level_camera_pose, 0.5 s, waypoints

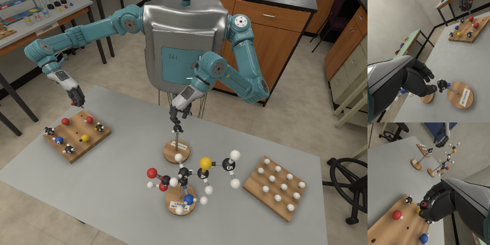R -429 589 591, 1 99 -14, 82 -9 -56, 28, tips 16 24 125, 24 67 126, 7 68 125. L 15 531 468, -1 100 -2, 79 2 62, 17, tips 15 -31 124, 23 -63 125, 6 -63 125. Base. Camera 779, 4 77 64, 100 -5 0
R393647398501599486582491444028t500500500i500500500m500500500 L504633367499600498579502562017t500500500i500500500m500500500 B500500500

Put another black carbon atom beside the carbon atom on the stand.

R423631384516596479596480480013t501508498i499495499m499498499 L518629369500600500579500562017
